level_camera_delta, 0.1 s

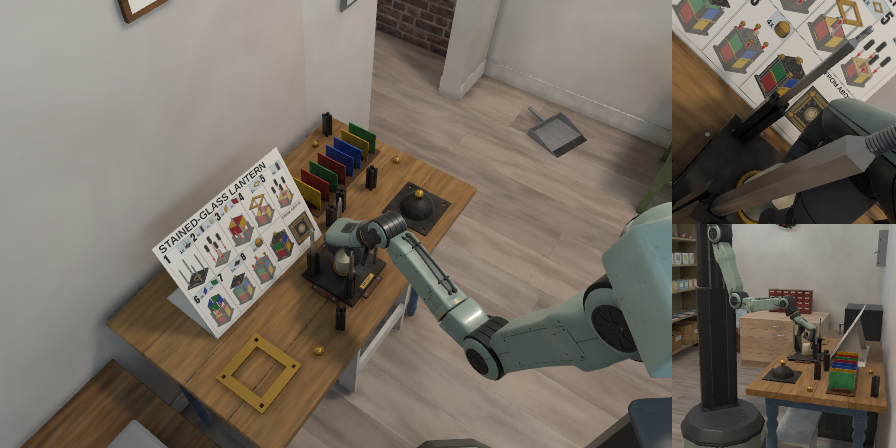R 29 1216 831, 8 99 11, -81 0 58, 27, tips 19 25 148, 20 87 150, 8 54 76, -13 52 68. Base. Camera 1285, 0 79 61, 100 -1 0

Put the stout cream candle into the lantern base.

R500505499500500500485t501516497i502485497m500499501r500499500 B500500500
